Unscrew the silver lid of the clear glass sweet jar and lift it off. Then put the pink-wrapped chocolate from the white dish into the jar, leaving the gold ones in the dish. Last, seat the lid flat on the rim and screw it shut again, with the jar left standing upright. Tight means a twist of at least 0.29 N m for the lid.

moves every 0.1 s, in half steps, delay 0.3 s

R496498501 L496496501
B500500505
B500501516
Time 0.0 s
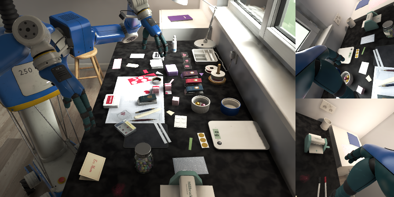C536 R451593370500600500571500429096t515488623i521606624m504606625e363577355 L501602489500600500429500571096t515512623i521394624m504394625e466607566

R498496500 L498498500 B501501531
B501502546
B501502558
B501503565
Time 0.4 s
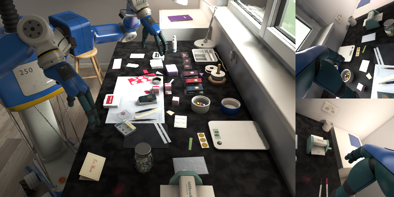C536 R454593373500600500573500431096t515488623i521606624m504606625e366577355 L500602493500600500427500568096t515512623i521394624m504394625e464607569

B501503569
B501503569
B501502565
B500502557
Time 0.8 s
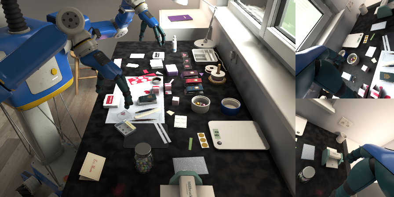C536 R476593396500600500585500448096t515488623i521606624m504606625e395577361 L497602524500600500415500552096t515512623i521394624m504394625e444607590

B500501545
B500501530
B500501514
hold
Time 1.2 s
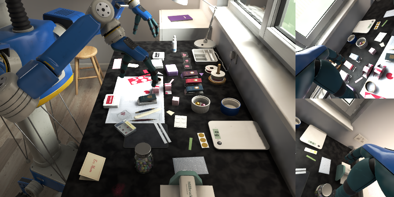C536 R490592419499600500593500463096t515488623i521606624m504606625e416577369 L489602548500600500407500537096t515512623i521394624m504394625e426607604

hold
hold
hold
hold
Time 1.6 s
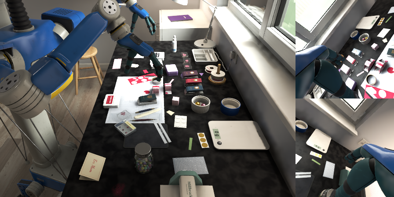C536 R492593422500600500594500466096t515488623i521606624m504606625e419577371 L487602551500600500406500534096t515512623i521394624m504394625e423607606

R498500498500510500500t500503501i500497501m500496500e501484504 L498500490498500500500t500497501i500503501m500504500
R497506494500524500500t500512501i500488501m500488500e499472504 L500506478496502503500t500496501i500505501m500505500
R496514490500544500500m500488500e500452512 L502514455493504505500t500495501m500505500
R496522487500562500500t500507501i500494500m500501500e504440522 L506522438489506508500t500496501i500504501m500502500
R497526482500576500500t500509501i500496501m500498500e508428535 L507528422486508511500t500499500i500501500m500501500
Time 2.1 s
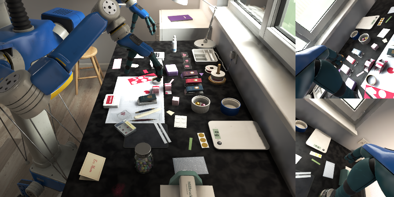C536 R492593422500600500593500464096t515488623i521605624m504605625e419576371 L487602550500600499406500534096t515512623i521395624m504395625e423607606

R497528482500582500500t500503500i500497500m500495500e512426547 L507532413484510511500
R497528482500584498500t500509500i500494500m500495500e514428554 L509534409482510511500i500499500
R497526482500584498500t501520499i500487500m500493500e517434564 L509532409482508511500i500499500
R497526480500584500500t500498500i500502500m500499500e520442570 L509532409482508511500
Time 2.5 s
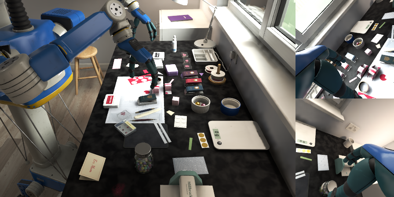C536 R492597419499600500573501431080t515501625i521594626m504598625e419565375 L489607539494600493408497538092t515506625i521401626m504399625e426605605

R495528481500584500500t500492499i500505499m500499500e521450574 L508534407482508511500
R495528481498584500500i500507499e522460577 L508534407482510511500e551520467
R497528482498584500500e524472581 L509534409482510511500e556538458
R497526482500584500500e526484581 L508534407482508511500
